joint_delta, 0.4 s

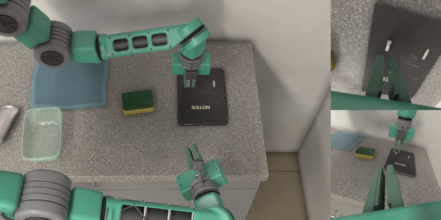R joints 2 3 57 16 115 -123 93, 477 -26 156, -20 95 -25, 89 28 37, 7. L joints 2 10 7 82 137 124 45, 488 251 33, 0 0 -100, 100 -1 0, 11. Torso joints 422. Camera 417 -595 1248, 0 53 -85, 100 0 -1

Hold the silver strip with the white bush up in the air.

R500500500500500500500501 L504503487486522463522500
